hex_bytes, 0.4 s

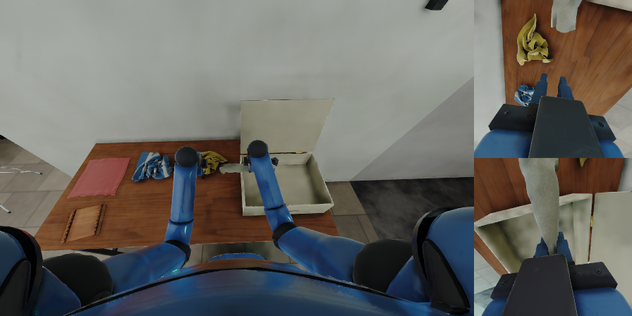R 76 675 441, -1 96 27, -3 -27 96, 19. L -172 637 406, -1 93 37, 12 37 -92, 25. Base. Camera 907, 0 80 60, 100 0 0

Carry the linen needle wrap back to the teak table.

800800800800800800E53800800800800800800BD28038C57FA
